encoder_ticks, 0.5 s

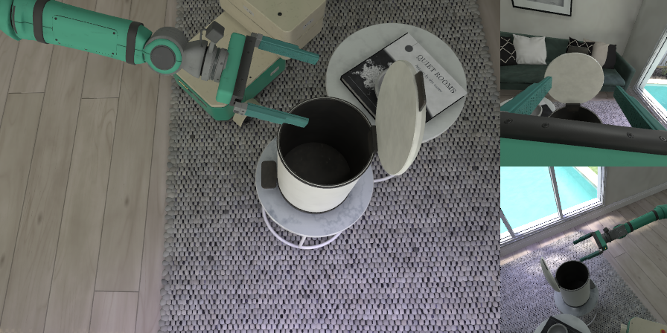R joints -7 86 -107 117 -141 1 -140, 148 633 1042, -55 79 -26, 82 57 0, 128. Camera 455 859 1740, -16 -26 -95, -72 69 -7
1969,3031,826,3379,446,2064,453,128

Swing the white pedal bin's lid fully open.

done
